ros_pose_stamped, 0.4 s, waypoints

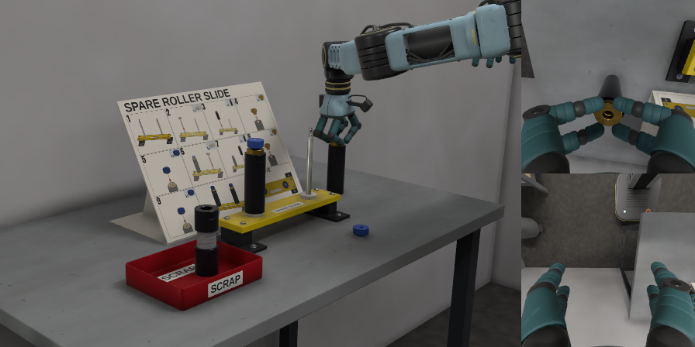R 368 -301 316, 0 0 -100, 0 100 0, 112, tips 19 -66 131, 19 66 131, -19 66 131, -19 -66 131. L 579 56 115, 1 -8 -100, -5 100 -8, 9, tips 19 13 108, 19 -12 108, -19 -12 107, -19 12 107. Base. Camera -435 1472 523, 64 -72 -27, -74 -67 2
right_pose: {position: {x: 0.3679, y: -0.3010, z: 0.3159}, orientation: {x: 0.000, y: -1.000, z: -0.001, w: 0.001}}
right_gripper: {position: 0.1117}
right_thumb: {thumb_x: 0.0186, thumb_y: -0.0658, thumb_z: 0.1312}
right_index: {index_x: 0.0186, index_y: 0.0657, index_z: 0.1312}
right_middle: {middle_x: -0.0186, middle_y: 0.0657, middle_z: 0.1312}
right_ring: {ring_x: -0.0186, ring_y: -0.0657, ring_z: 0.1312}
left_pose: {position: {x: 0.5790, y: 0.0561, z: 0.1154}, orientation: {x: -0.026, y: 0.999, z: -0.039, w: 0.005}}
left_gripper: {position: 0.0087}
left_thumb: {thumb_x: 0.0186, thumb_y: 0.0128, thumb_z: 0.1078}
left_index: {index_x: 0.0186, index_y: -0.0121, index_z: 0.1076}
left_middle: {middle_x: -0.0186, middle_y: -0.0121, middle_z: 0.1075}
left_ring: {ring_x: -0.0186, ring_y: 0.0123, ring_z: 0.1074}
base: {forward: 0.0000, left: 0.0000, turn_left: 0.000}

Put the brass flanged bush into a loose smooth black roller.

right_pose: {position: {x: 0.3677, y: -0.3010, z: 0.3159}, orientation: {x: 0.000, y: -1.000, z: -0.001, w: 0.000}}
left_pose: {position: {x: 0.5789, y: 0.0563, z: 0.1154}, orientation: {x: -0.026, y: 0.999, z: -0.039, w: 0.005}}
left_gripper: {position: 0.0112}
left_thumb: {thumb_x: 0.0187, thumb_y: 0.0149, thumb_z: 0.1078}
left_index: {index_x: 0.0186, index_y: -0.0141, index_z: 0.1077}
left_middle: {middle_x: -0.0186, middle_y: -0.0141, middle_z: 0.1075}
left_ring: {ring_x: -0.0186, ring_y: 0.0144, ring_z: 0.1074}
base: {forward: 0.0000, left: 0.0001, turn_left: 0.000}
